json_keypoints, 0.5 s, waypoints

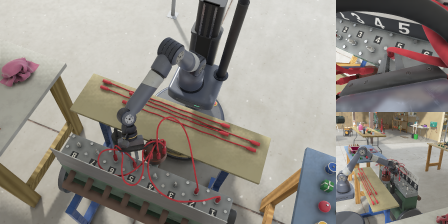R 683 -58 102, 54 37 -76, 57 -82 0, 16. Base. Camera 1100 217 1419, -47 -15 -87, -37 93 4
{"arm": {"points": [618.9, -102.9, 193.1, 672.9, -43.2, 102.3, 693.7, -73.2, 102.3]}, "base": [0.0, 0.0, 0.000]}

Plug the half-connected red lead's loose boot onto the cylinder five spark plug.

{"arm": {"points": [617.5, -102.0, 168.5, 675.6, -49.3, 77.2, 687.2, -66.0, 77.2]}, "base": [-0.1, 0.1, 0.000]}
